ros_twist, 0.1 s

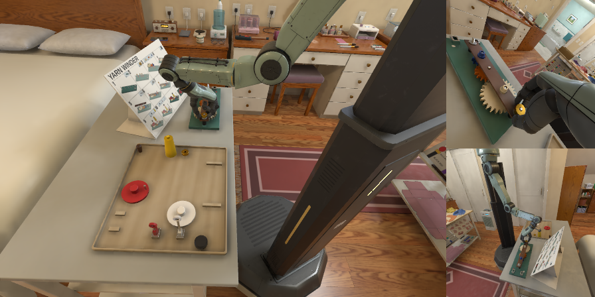R 437 231 76, 0 1 -100, -3 -100 0, 26, tips 18 33 148, 31 78 150, 8 78 150, -13 52 67. Base. Camera -282 526 630, 62 -35 -70, -45 -89 5

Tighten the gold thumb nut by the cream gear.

twist: {linear: {x: 0.000, y: 0.000, z: 0.000}, angular: {x: 0.00, y: 0.00, z: 0.00}}
gripper: {position: 0.026}
thumb: {thumb_x: 0.000, thumb_y: 0.000, thumb_z: 0.000}
index: {index_x: 0.000, index_y: 0.000, index_z: 0.000}
middle: {middle_x: 0.009, middle_y: 0.004, middle_z: -0.010}
ring: {ring_x: 0.000, ring_y: 0.000, ring_z: 0.000}
cmd_vel: {linear: {x: 0.000, y: 0.000}, angular: {z: 0.00}}
